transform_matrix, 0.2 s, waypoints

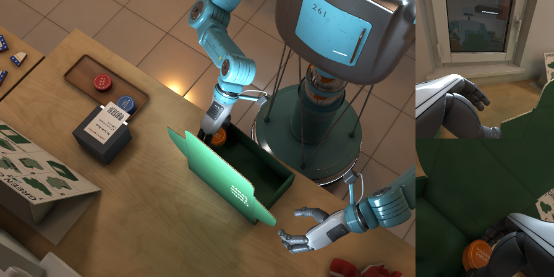R 525 -93 123, -4 0 -100, 99 -11 -4, 50, tips 15 13 124, 21 78 125, 4 78 126. L 645 209 241, 2 -71 -71, -100 -3 0, 44, tips 15 -18 124, 21 -77 126, 4 -76 125. Base. Camera 992 265 1382, -32 -27 -91, -60 80 -2
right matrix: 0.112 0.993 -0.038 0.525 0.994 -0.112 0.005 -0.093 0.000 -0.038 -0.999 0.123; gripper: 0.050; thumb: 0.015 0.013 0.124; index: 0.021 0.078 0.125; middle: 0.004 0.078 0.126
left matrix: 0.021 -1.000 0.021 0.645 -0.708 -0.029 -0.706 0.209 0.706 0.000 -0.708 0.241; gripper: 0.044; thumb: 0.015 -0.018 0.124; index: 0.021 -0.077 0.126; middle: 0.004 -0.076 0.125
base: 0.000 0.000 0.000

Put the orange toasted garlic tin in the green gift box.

right matrix: 0.110 0.993 -0.036 0.530 0.994 -0.110 0.007 -0.038 0.003 -0.037 -0.999 0.124; gripper: 0.035; thumb: 0.016 0.030 0.122; index: 0.021 0.067 0.124; middle: 0.004 0.072 0.124
left matrix: 0.020 -1.000 0.021 0.644 -0.707 -0.029 -0.707 0.209 0.707 0.000 -0.707 0.241; index: 0.021 -0.076 0.126
